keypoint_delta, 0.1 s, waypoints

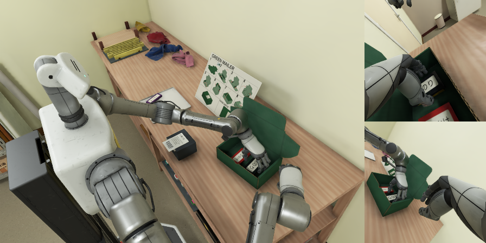R 254 805 519, 15 88 45, 28 -47 84, 16, tips 16 34 134, 25 66 135, 6 67 135, -11 68 131. L 198 972 721, 0 100 0, -66 0 75, 66, tips 12 -9 134, 25 -92 136, 7 -92 135, -11 -93 132. Base. Camera 1016, -9 68 73, 99 13 0

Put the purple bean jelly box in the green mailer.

R500499502498503493500500501t500500501i500500500m500501500r500500500 L495446505500499500500499500t500499500i500500500m500500500r500501500
